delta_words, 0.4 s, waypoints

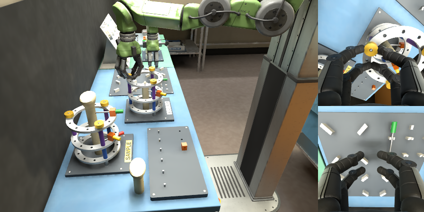R -36 489 1190, 0 100 0, 11 0 -99, 24, tips 18 -20 147, 18 20 146, -18 21 146, -18 -20 146. L -119 393 837, 0 100 0, 82 0 58, 21, tips 18 18 146, 18 -19 146, -18 -4 142, -18 6 142. Base. Camera 564, 0 54 84, 100 0 0

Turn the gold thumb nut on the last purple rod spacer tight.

R right 0 ccw 1 open 1t500500500i500500500m500500500r500500500 L left 16 near 2 cw 54 close 15t500482493i500525490m500510495r500490495 B500500500
